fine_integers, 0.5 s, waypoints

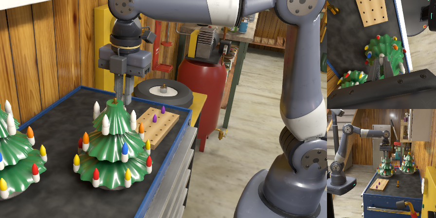R 480 199 196, 1 0 -100, -98 -17 -1, 12. Base. Camera 89 762 529, 40 -79 -46, -87 -49 9
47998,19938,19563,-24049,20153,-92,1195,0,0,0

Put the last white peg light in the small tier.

47946,19958,18247,-24054,20152,-93,712,-9,-27,-1
